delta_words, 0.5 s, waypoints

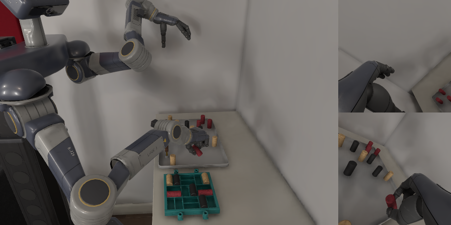R 95 536 744, 20 96 20, 67 -29 69, 8, tips 15 32 125, 15 64 125, 7 45 65, -10 42 58, -21 41 53. L 26 183 1073, 31 95 9, -95 30 10, 96, tips 15 12 123, 21 -106 124, 4 -106 125, -13 -107 122, -28 -104 102. Base. Camera 1471, -1 45 89, 100 2 0

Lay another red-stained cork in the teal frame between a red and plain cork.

R right 3 near 70 tipnear 18 ccw 20 tipright 18 close 8t500508498i501492498m500500500r500499500l500500500 L right 0 B500500500
